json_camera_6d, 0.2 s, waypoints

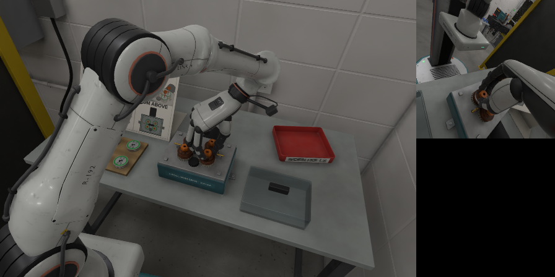R -1 39 799, -10 74 66, -94 15 -31, 20, tips 21 44 177, 34 85 178, 9 85 178, -14 57 94, -30 56 84. Base. Camera 699, 4 -73 -68
{"arm": {"position": [-0.001, 0.039, 0.799], "rotation": [0.330, 0.654, -0.681, -0.939, 0.154, -0.307], "gripper": 0.020, "thumb": [0.021, 0.044, 0.177], "index": [0.034, 0.085, 0.178], "middle": [0.009, 0.085, 0.178], "ring": [-0.014, 0.057, 0.094], "little": [-0.030, 0.056, 0.084]}, "base": [0.000, 0.000, 0.000]}

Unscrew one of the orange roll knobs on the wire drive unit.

{"arm": {"position": [-0.001, 0.040, 0.799], "rotation": [0.411, 0.634, -0.656, -0.907, 0.210, -0.366], "gripper": 0.003, "thumb": [0.022, 0.058, 0.174], "index": [0.033, 0.081, 0.177], "middle": [0.008, 0.080, 0.176], "ring": [-0.014, 0.057, 0.090], "little": [-0.029, 0.056, 0.080]}, "base": [0.000, 0.000, 0.000]}
